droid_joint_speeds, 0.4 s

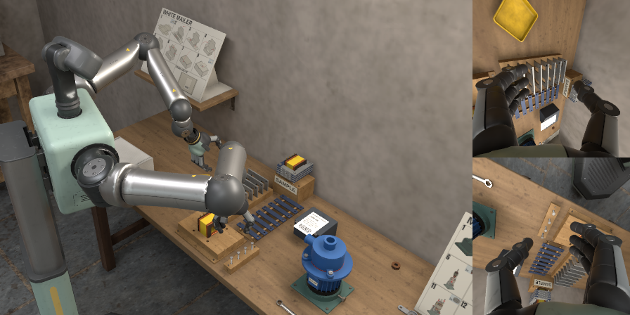R joints 110 54 -117 122 -70 3 21, 461 -249 1008, 6 7 -100, -71 71 1, 60, tips 0 -40 145, 23 39 147, 0 38 147, -23 39 147. L joints 110 19 -122 118 -72 -28 22, 564 129 1019, 57 15 -81, 79 21 58, 75, tips 0 47 145, 23 -46 147, 0 -45 147, -23 -45 147. Torso joints 811. Base. Camera -123 -1329 2160, 39 72 -58, 88 -47 2

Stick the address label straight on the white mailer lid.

[0.00, -0.01, 0.00, 0.00, 0.00, 0.00, 0.01, 0.53, 0.000, 0.000, 0.000, 0.000, 0.000, 0.000, 0.000, 0.000, 0.000, 0.000, 0.000, 0.000, 0.00, 0.01, 0.00, 0.00, 0.01, 0.00, -0.01, 0.40, 0.000, 0.000, 0.000, 0.000, 0.000, 0.000, 0.000, 0.000, 0.000, 0.000, 0.000, 0.000, 0.000, 0.054, -0.246, -0.216]
